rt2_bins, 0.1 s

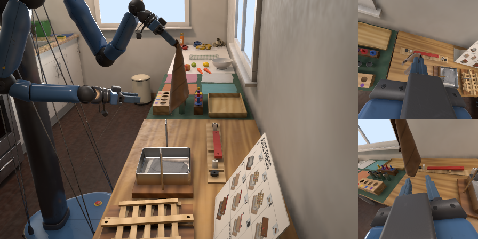R 421 -96 228, 91 36 -21, 37 -93 0, 38. L 589 28 454, 72 -13 -69, -7 -99 12, 2. Base. Camera 662 -1465 709, -3 92 -40, 100 2 -3

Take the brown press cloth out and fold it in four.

0 128 128 128 128 128 128 152 128 128 128 128 128 128 255 128 128 128
